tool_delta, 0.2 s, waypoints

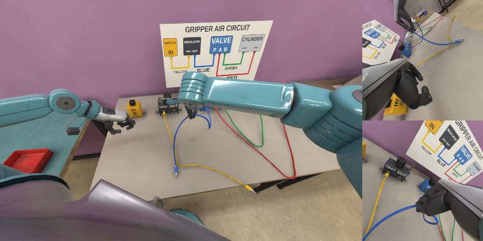R 41 366 350, 0 100 0, 25 0 97, 0, tips 14 41 125, 22 49 125, 3 46 123. L -248 428 313, 0 100 -1, -90 0 -44, 9, tips 18 -30 106, 18 -65 107, 7 -43 74. Base. Head 21 49. Camera 1407, 0 75 66, 100 0 0

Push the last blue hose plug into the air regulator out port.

R519504472499500497500t506536480i496475487m502492495 L500500500500500500501t500500500m500500500 B500500500 E499500
